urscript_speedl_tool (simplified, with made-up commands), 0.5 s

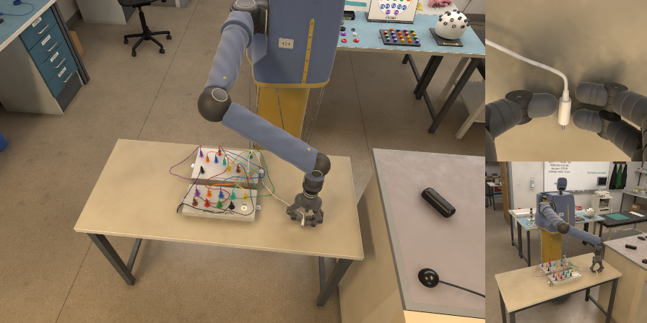R 265 1246 704, -3 99 -12, 97 0 -25, 16, tips 0 -20 159, 15 18 159, -15 18 160. Base. Camera 1249, 0 77 64, 100 0 0

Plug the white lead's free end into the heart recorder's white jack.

speedl(in_tool([0.000, 0.000, 0.002, 0.00, 0.00, 0.00]), a=5)
rq_move(245)
set_thumb([0.000, 0.012, 0.001])
set_index([0.000, -0.009, -0.001])
set_middle([0.000, -0.009, 0.000])
set_base([0.000, 0.000, 0.000])
